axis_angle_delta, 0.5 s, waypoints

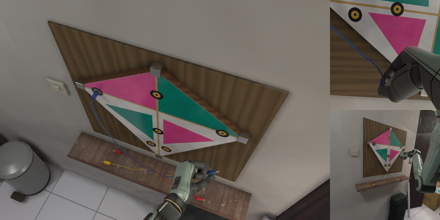R 574 -388 1151, 50 -74 -45, 87 41 28, 0, tips 18 42 149, 22 69 150, 8 54 76, -14 52 68. Camera 204 -341 2106, 50 14 -85, 26 -97 0

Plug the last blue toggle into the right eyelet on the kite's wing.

position: -0.9 -0.3 9.0; rotation: 0.31 -0.27 0.91 21.6; gripper: 0.0; thumb: 0.3 1.2 -0.3; index: 0.2 -1.2 -0.4; middle: 0.0 0.0 0.0; ring: 0.0 -0.1 0.1
